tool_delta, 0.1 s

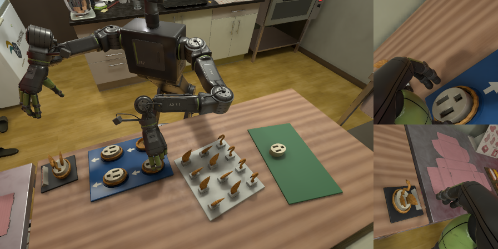R -489 478 536, 0 100 0, -30 0 -95, 96, tips 15 -12 123, 21 106 124, 4 106 125, -13 107 122, -28 104 102. L -119 659 422, 1 100 -1, -35 1 94, 60, tips 15 -9 125, 24 -84 125, 6 -84 125, -10 -40 66, -21 -39 59. Base. Camera 728, 1 73 68, 100 -2 0

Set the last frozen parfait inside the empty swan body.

R500500500500500500500 L457482480500500501501t500500500i500500500m500500500r500500500l501500501 B500500500
